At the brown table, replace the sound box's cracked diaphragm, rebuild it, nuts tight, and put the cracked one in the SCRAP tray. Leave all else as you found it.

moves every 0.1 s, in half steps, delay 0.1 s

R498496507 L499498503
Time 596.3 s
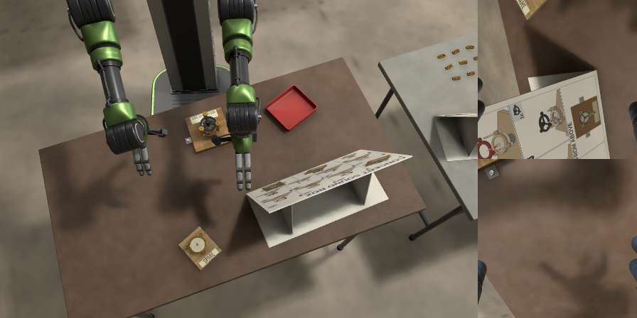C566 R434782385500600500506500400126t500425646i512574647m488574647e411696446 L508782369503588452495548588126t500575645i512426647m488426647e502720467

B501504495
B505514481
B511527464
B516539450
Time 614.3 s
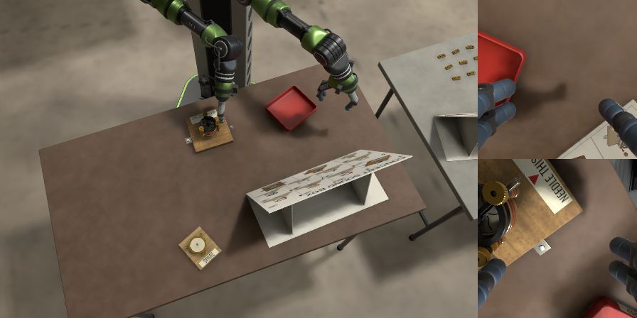C566 R491808440500600500520500598092t500445645i512554647m488554647e430743514 L585798439500600500587500451075t500547645i512455647m488455647e511742511

R538500467t500499500
R524500457
R492498461
R456498474
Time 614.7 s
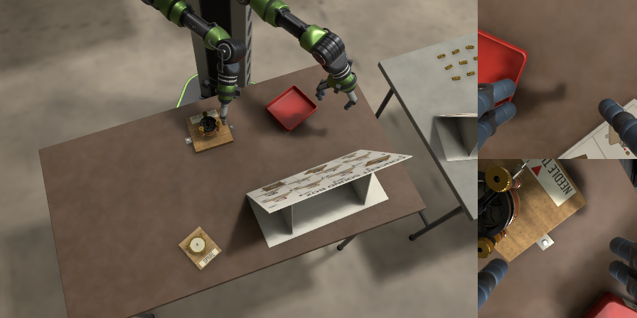C566 R494808434500600501522500598092t500445645i512554647m488554647e435741509 L585798438500600500587500451075t500547645i512455647m488455647e511743511

R444498488
R467498502
R503498510
R530500522498500501500
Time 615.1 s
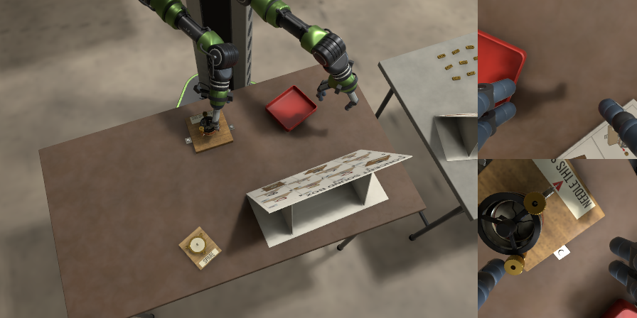C566 R488808432500600501522499598093t500444645i512554647m488554647e432742511 L584798439500600500587500451075t500547645i512455647m488455647e511742511

R536500533
R512500544t500504501
R486498548t500506501
R479500538t500507501
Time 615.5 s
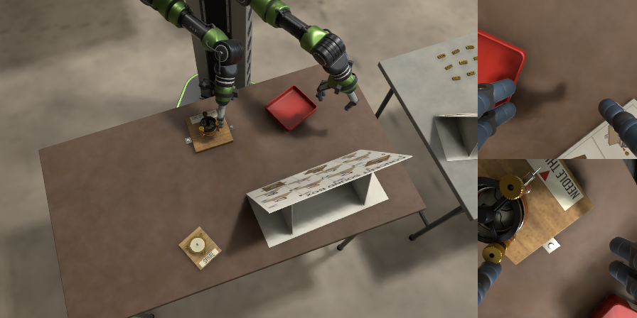C566 R492808436500600500522500598097t500440645i512554647m488554647e433742512 L585798438500600500587500451075t500547645i512455647m488455647e511743511

R487500519t500505501
R515500489
R539498465t500499500
R524500457
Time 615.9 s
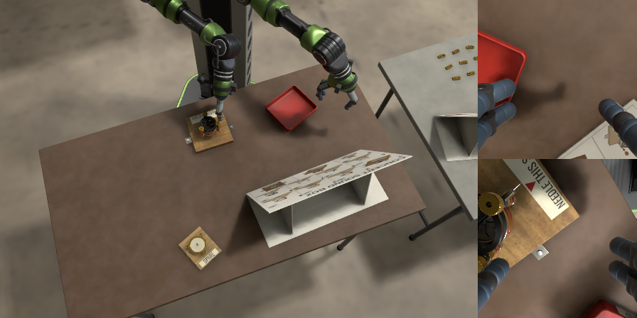C566 R492808439500600500522500598090t500447646i512554647m488554647e433742512 L584798439500600500587500451075t500547645i512455647m488455647e511742511

R492500461t500498499
R456500474
R444498488t500499500
R467498502
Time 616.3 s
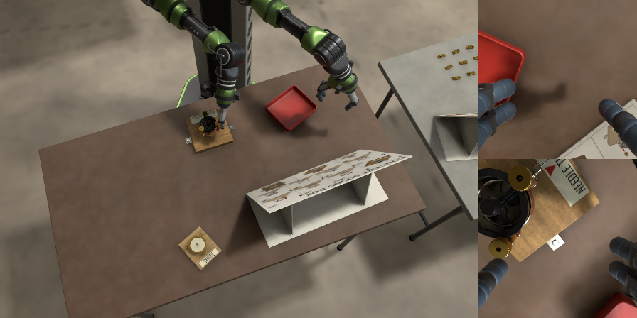C566 R492808432500600500522500598092t500445645i512554647m488554647e434741509 L585798438500600500587500451075t500547645i512455647m488455647e511743511

R504498511
R532498521
R536498533
R512498544t500504500
